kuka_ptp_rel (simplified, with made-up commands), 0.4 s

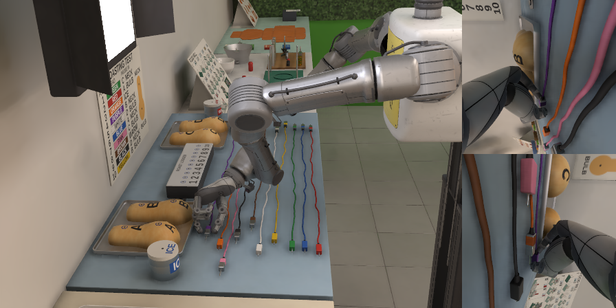R joints 20 75 -64 75 -34 -30 70, 600 -692 15, 30 -77 -56, 93 37 0, 12, tips 15 31 134, 16 70 135, 7 47 80, -11 44 72. L joints 83 12 -126 91 51 -97 97, 605 117 12, 0 82 -57, -100 0 0, 12, tips 15 -31 134, 16 -71 135, 7 -47 80, -11 -44 71. Torso joints 807. Base. Camera 359 1365 801, 12 -90 -41, -99 -11 -5

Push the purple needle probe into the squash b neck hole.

R: PTP_REL {A1 3.65, A2 -2.91, A3 -2.79, A4 3.62, A5 17.01, A6 -15.44, A7 -8.30}
R: GRIP(12.0)
